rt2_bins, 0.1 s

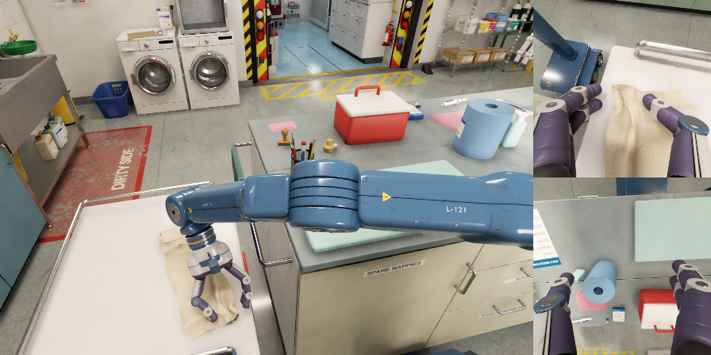R 547 -225 422, 0 0 -100, 0 100 0, 126, tips 0 -75 146, 12 74 147, -12 74 147. L 242 699 64, -54 -21 -82, -21 97 -11, 54, tips 0 36 145, 12 -35 147, -12 -35 147. Camera -136 678 676, 79 -15 -59, -21 -98 -3

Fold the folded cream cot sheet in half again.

0 128 128 128 128 128 128 0 128 128 128 128 128 128 128 128 128 128 129 129 128 128 128 145 128 128 128 128 128 128 128 128 128
